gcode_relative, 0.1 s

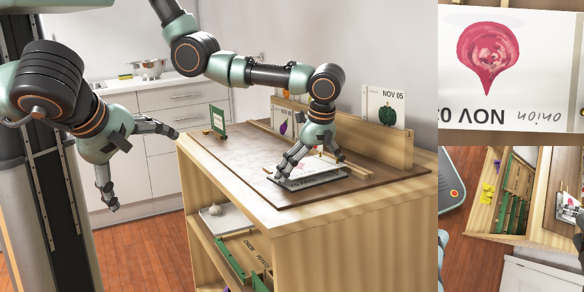R 298 -101 188, -11 71 -70, 35 69 64, 126, tips 0 -75 146, 12 74 147, -12 74 147. L 463 327 33, -23 19 -95, 65 76 0, 126, tips 0 89 137, 12 -87 138, -12 -89 137. Base. Camera 711 -587 390, -46 84 -28, 89 45 -10

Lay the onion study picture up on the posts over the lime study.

T2 G91 G1 X0.3 Y-0.3 Z-2.0
T2 M100 (thumb) 0.0 3.8 -2.2
T2 M100 (index) 0.0 -3.0 -1.7
T2 M100 (middle) 0.0 -3.8 -2.1
